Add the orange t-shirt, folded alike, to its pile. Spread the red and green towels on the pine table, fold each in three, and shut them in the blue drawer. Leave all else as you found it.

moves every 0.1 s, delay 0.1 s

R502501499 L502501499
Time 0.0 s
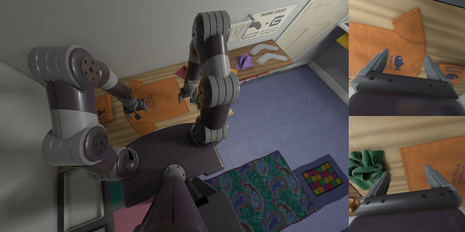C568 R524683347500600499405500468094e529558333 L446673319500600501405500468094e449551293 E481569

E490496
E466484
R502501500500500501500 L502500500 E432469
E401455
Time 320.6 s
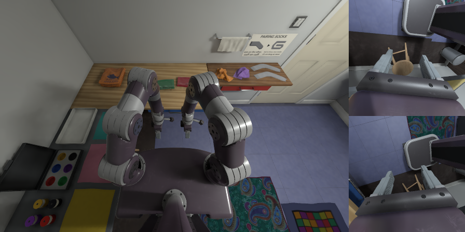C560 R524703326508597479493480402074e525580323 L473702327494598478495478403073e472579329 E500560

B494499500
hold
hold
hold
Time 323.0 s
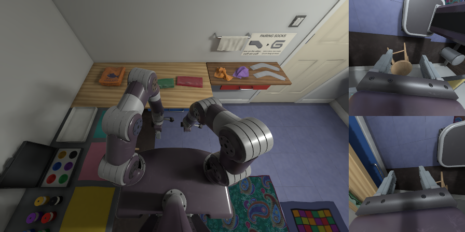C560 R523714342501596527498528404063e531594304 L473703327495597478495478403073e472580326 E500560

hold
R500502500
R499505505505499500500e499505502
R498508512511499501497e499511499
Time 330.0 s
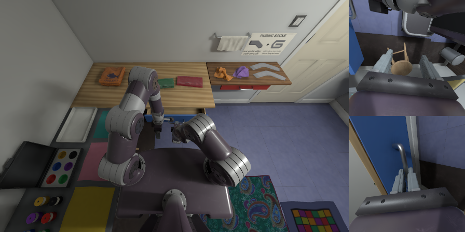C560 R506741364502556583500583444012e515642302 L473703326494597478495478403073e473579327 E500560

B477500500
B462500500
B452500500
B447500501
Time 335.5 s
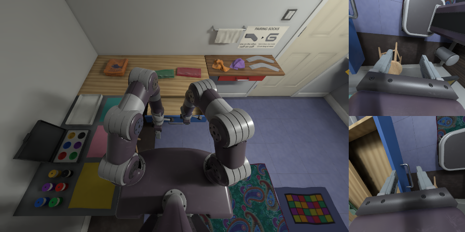C560 R527707353514597522494522403051e527586319 L473704326495597478495478403073e473580327 E500560

R508495493492503500500e505492507
R504496492492503501500e507494502
R500495492492502503500e506494504
R498495493493501505500
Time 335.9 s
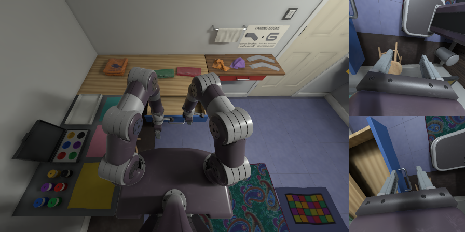C560 R530703351515598509489511401051e529582322 L473703326495597478495478403073e472579326 E500560

R496497495494501506500e505495505
R494497496495501505500
R493496497496501505500
R494497498497500505500
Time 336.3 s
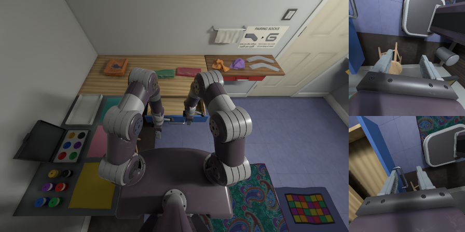C560 R529702349507600500487501401051e531580324 L473704326495597478495478403073e473580327 E500560

R496498499498500504500
R497499499499500503500
hold
hold
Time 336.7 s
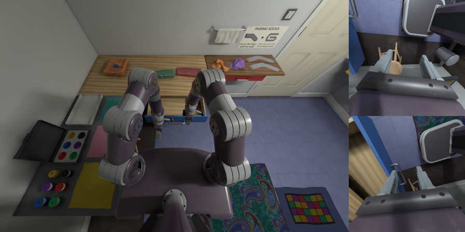C560 R527701348501600496487496401051e532579325 L473704326495597478495478403073e473580327 E500560

hold
B502499500
B508497500
B516495500
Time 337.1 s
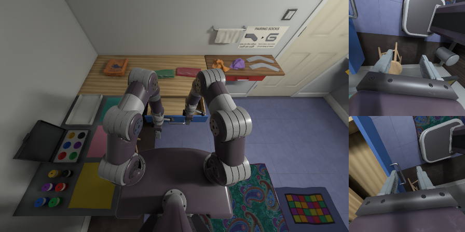C560 R527700349501600496487496401051e533579325 L473704326495597478495478403073e473580327 E500560

B524493500
B532490501
B539487501
B544486500
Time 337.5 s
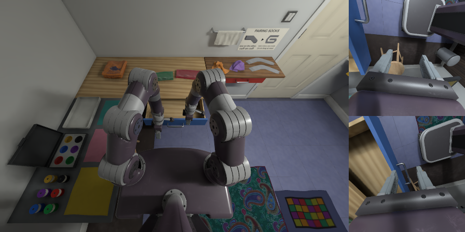C560 R527700349501600497487497401051e533579326 L473704327495598478495478403073e473580328 E500560

B549484500
B554482501
B558481501
B561481501
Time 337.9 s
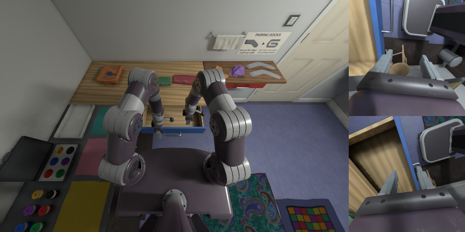C560 R527701349501600496487497401051e533579325 L473704327495597478495478403073e473580327 E500560

B562480501
B563480501
B562480501
B561480501
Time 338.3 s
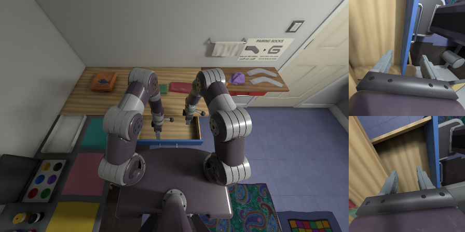C560 R527701349501600496487496401051e532579325 L473704326495597478495478403073e473580326 E500560

B559481501
B556482500
B551483500
B546485501
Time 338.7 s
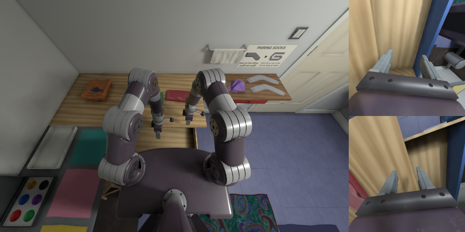C560 R526701348501600496487496401051e532579324 L473704326495597478495478403073e472580326 E500560

B540487501
B533489500
B526492500
B519494500
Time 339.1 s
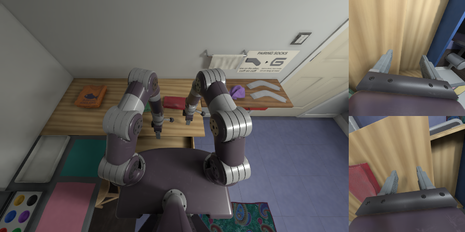C560 R526701348501600496487496401051e532579324 L473704326495597478495478403073e473580326 E500560

B512496500
hold
hold
hold
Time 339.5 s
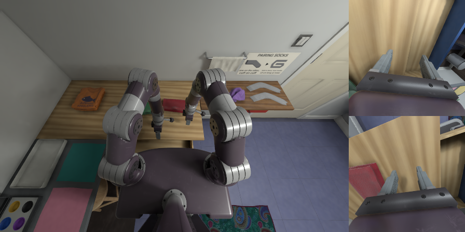C560 R526701348501600496487496401051e532579324 L473704326494597478495478403073e472580326 E500560

hold
hold
hold
hold
